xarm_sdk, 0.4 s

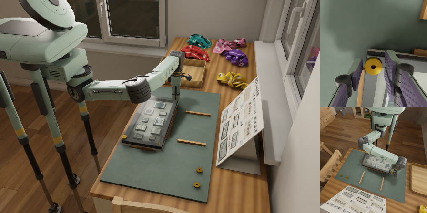R 661 262 71, 0 0 -100, 13 -99 0, 32. Base. Camera 909 -988 922, -22 78 -59, 97 26 -2
arm.set_servo_cartesian([661.2, 262.0, 71.0, -179.9, 0.0, 7.3])
arm.set_gripper_position(229)
base.move(0.0, 0.0, 0.0)

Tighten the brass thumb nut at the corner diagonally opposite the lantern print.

arm.set_servo_cartesian([661.2, 262.3, 70.8, -179.9, 0.0, 62.1])
